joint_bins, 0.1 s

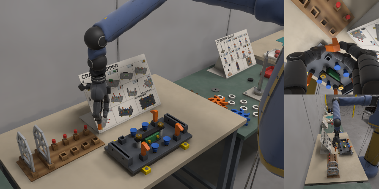R joints 94 31 -115 95 -67 0 -128, 792 -170 163, 1 -1 -100, 20 -98 1, 26, tips 0 -26 177, 15 27 179, -15 18 176. Torso joints 918. Base. Camera 273 826 919, 27 -82 -50, -95 -32 1

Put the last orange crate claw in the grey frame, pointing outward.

126 130 132 130 125 126 154 18 128 128 128 128 128 128 128 128 128 128 128 128 128
